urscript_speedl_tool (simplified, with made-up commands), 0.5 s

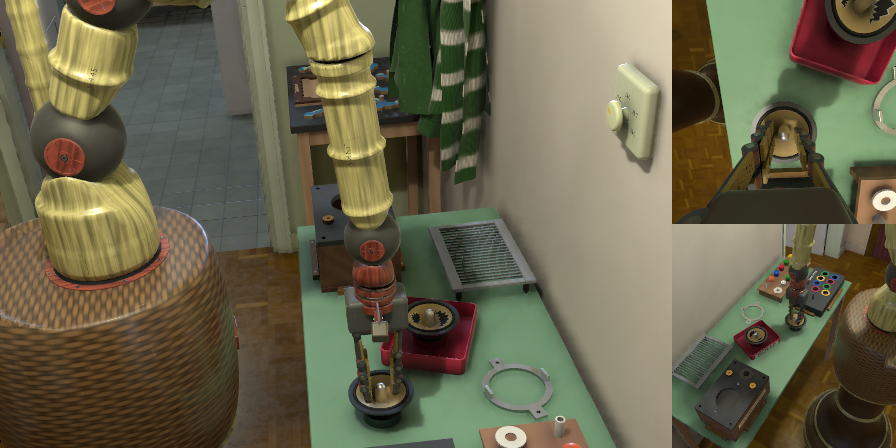R 7 888 1011, 0 100 0, 100 0 8, 31. Base. Camera 956, -4 50 86, 100 7 0

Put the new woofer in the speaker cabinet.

speedl(in_tool([-0.001, 0.000, 0.000, 0.01, 0.00, 0.00]), a=5)
rq_move(254)
set_base([0.000, 0.000, 0.000])
